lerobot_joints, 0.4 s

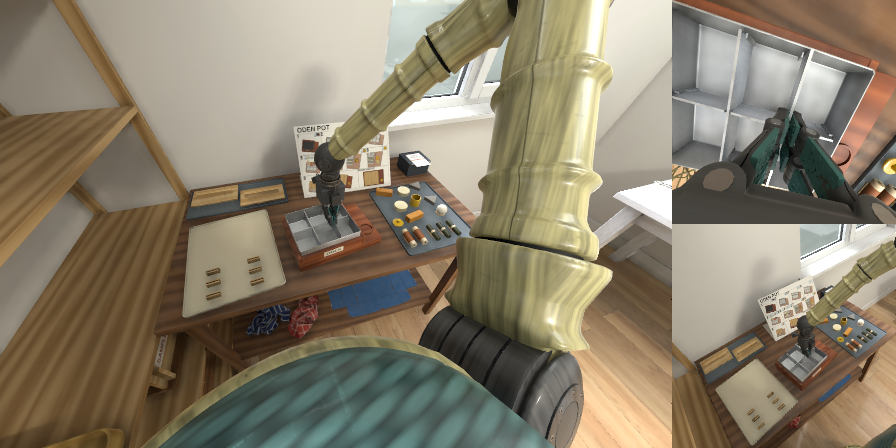R joints 146 36 9 122 -61 -41 48, 606 -336 100, 0 0 -100, -15 -99 0, 2. Torso joints 581. Head -33 46. Camera 118 -44 651, 59 -38 -72, -54 -84 0
{"j1.pos": 146.3, "j2.pos": 36.4, "j3.pos": 9.5, "j4.pos": 122.1, "j5.pos": -60.6, "j6.pos": -41.5, "j7.pos": 48.4, "grip.pos": 2, "t1.pos": 581.5, "pan.pos": -32.7, "tilt.pos": 45.7}

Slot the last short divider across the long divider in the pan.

{"j1.pos": 145.2, "j2.pos": 36.4, "j3.pos": 9.5, "j4.pos": 122.0, "j5.pos": -61.7, "j6.pos": -40.7, "j7.pos": 49.4, "grip.pos": 0, "t1.pos": 580.9, "pan.pos": -32.5, "tilt.pos": 45.7}
